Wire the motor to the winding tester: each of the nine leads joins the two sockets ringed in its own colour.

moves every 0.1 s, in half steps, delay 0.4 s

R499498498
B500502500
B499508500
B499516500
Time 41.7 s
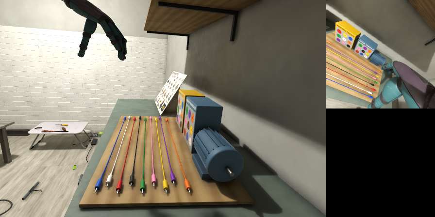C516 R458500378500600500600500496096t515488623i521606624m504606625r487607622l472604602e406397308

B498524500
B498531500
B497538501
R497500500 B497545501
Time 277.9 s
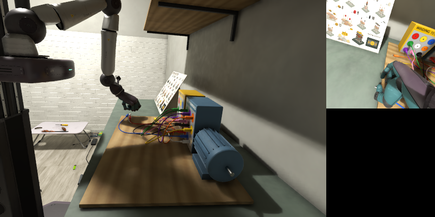C516 R461578499502594534600500496009t518530607i518564608m506543574r490540566l478540559e440444469

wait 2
R497508495
R497518492503500500500
R497524492
R500520493
R498512490
R497504482
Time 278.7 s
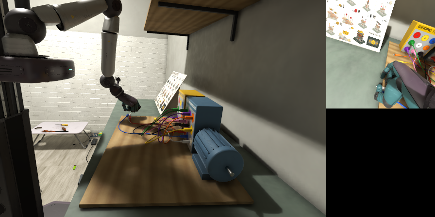C516 R461580498502594534600500496009t518530607i518564608m506543574r490540566l478540559e441446469

R495502472
R492500464
R491502460t498499500
R491500460
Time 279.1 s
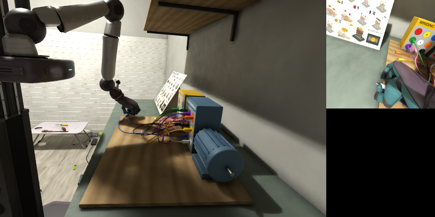C516 R461583497502594535600500496008t518530607i518564608m506543574r490540566l478540559e443449469

R493500461
R493500469t497498501
R496500481
R497496495
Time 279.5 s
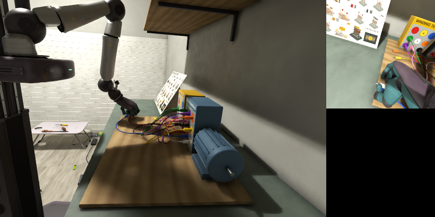C516 R460583492502594535600500496008t519531606i518564608m506543574r490540566l478540559e445449466

R499492508
R497486517500498500500
R497484524500496500500
R497484524t501501500
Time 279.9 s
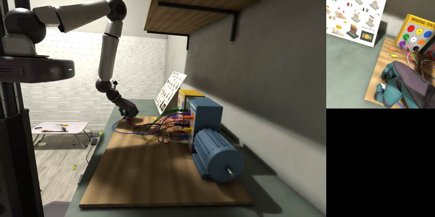C516 R460582488501594535600500496009t518530606i518564608m506543574r490540566l478540559e446449465

R497488517
hold
hold
hold
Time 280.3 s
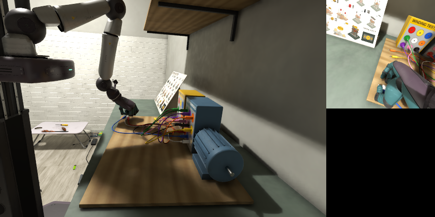C516 R459581491501594535600500497010t516529607i518564608m506543574r490540566l478540559e444447466

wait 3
R502496486500470503500
R504492475499442506500
R508492465499422506500
R503494466499416506500
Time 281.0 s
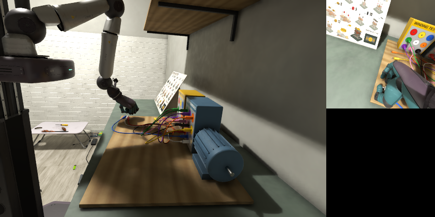C516 R459580492501594535600500497009t517530607i518564608m506543574r490540566l478540559e444446466

R498498470497414507500
R497500471496416505500e543500380
R499504467496422505500e540510375
R499508464495432503500e539524361
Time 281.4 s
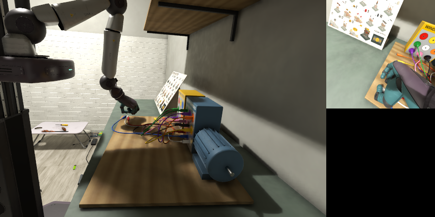C516 R460579488484594531593504536009t517530607i518564608m506543574r490540566l478540559e452444451

R501514470497454502500
R502518482
R501518494500492500500
R498514501
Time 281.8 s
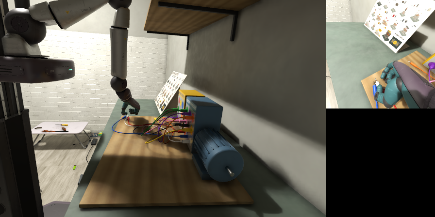C516 R458580483469594517566508575009t517530607i518564608m506543574r490540566l478540559e459445430

R499506506
R499502513
R502500523
R501502533t501499501
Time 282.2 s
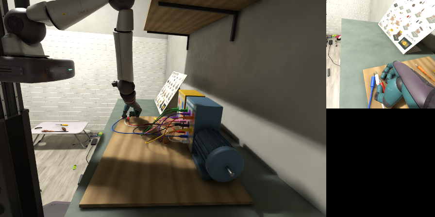C516 R459583481468594513557509581009t517530607i518564608m506543574r490540566l478540559e462449423

R503502539
R503500539
R504500534t500500501
R502500528
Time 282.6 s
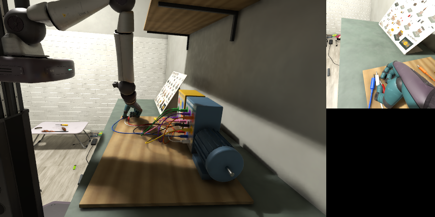C516 R459583483467594513557509581009t517530606i518564608m506543574r490540566l478540559e462450425

R500498517
R499494506500502500500
R497486500502510499500t500501500
R494480499502520499500
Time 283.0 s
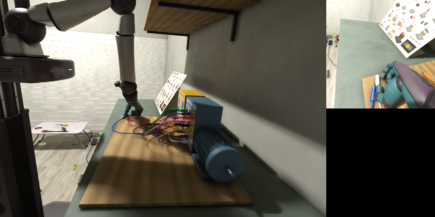C516 R460583490467594513557509582009t518529606i518564608m506543574r490540566l478540559e462451428

R491478501503542498500e459458595
R493482500504562495500e447462620
R496486498503578493500e439474630
R497490495503582493500e442488616
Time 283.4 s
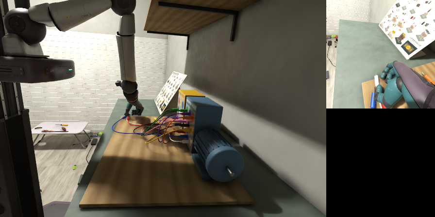C516 R460581491468594515561509578009t518530607i518564608m506543574r490540566l478540559e460448432

R493494493501584492500l501499500e442498609
R491496494501582492500e440506600
R487498495501576492500
R486498498500566493500
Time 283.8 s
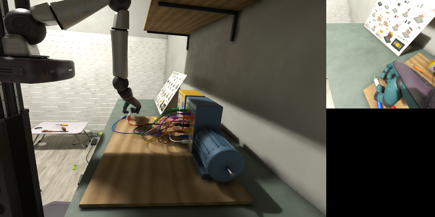C516 R460579492477594527585506552009t518530607i518564608m506543574r490540566l478540559e451443452

R487500499499544496500
hold
hold
hold
